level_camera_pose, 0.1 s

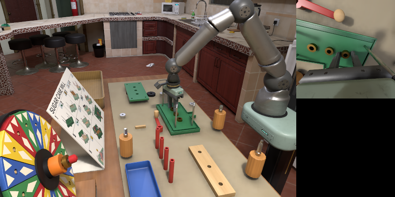R 131 542 987, 4 100 2, -51 0 86, 35. Base. Camera 592, 0 45 90, 100 -1 0
R533636497504600502449500586035 B500500500

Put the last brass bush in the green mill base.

R533635497504600503449500586036
